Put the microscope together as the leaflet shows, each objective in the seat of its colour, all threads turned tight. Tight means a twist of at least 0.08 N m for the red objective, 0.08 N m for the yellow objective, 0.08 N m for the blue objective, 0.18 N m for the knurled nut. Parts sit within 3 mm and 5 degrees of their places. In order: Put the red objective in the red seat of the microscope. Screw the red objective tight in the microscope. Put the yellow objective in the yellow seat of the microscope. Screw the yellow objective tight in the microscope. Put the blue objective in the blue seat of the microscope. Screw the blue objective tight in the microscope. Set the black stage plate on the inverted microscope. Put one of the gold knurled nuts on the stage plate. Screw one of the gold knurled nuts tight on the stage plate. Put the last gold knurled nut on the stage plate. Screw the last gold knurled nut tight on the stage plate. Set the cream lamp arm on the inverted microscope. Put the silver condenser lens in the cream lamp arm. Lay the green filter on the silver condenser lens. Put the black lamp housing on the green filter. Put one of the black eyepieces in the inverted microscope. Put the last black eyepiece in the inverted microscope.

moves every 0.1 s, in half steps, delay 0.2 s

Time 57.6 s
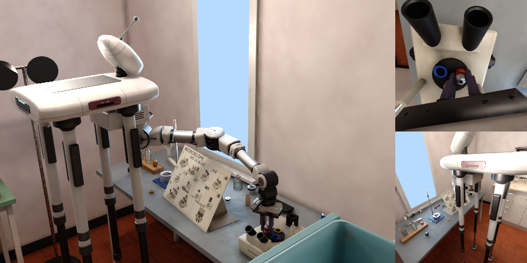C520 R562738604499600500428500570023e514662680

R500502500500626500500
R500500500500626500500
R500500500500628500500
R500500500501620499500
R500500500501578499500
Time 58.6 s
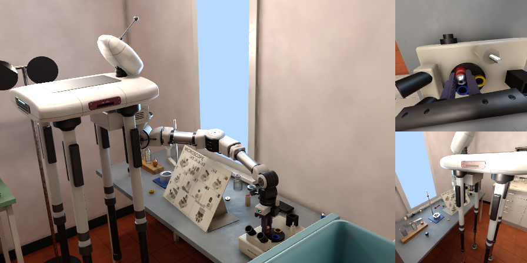C520 R562738605499600500568501573023e514664680

hold
hold
hold
hold
R500500500500492500500
R500500500500452500500e500490497
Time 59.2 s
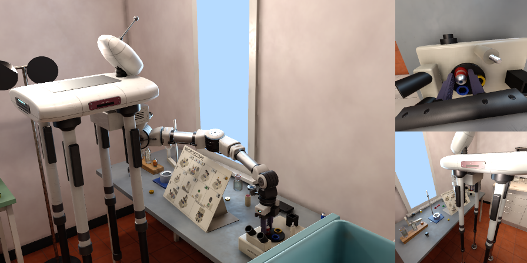C520 R562738605499600500568501573033e514664680

R500500500500408500500
R500500500500382500500
R500502500500376500500
R500500500500374500500
R500498500500374500500
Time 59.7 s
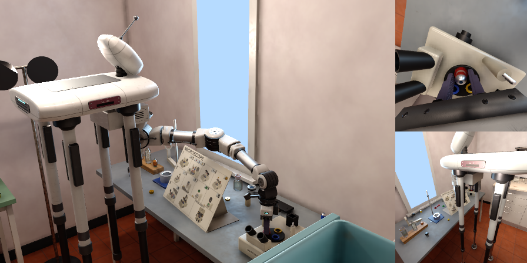C520 R562738605499600500502500600033e514663679

R500498500500374500500
R500500500499376499500
R500502500499376499500
R500500500499374501500
R499500499499374501500
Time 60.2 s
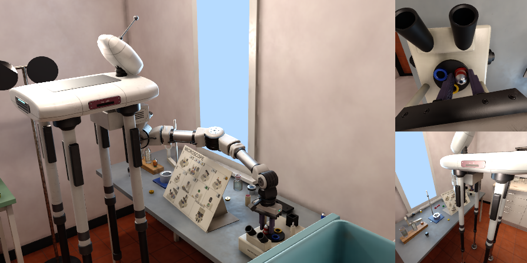C520 R562738605500600500413500549033e514661679

R500500500500374500500e499488496
R500500500500376500500
R500498500500376500500
R500500500500374500500
R500500500500382500481
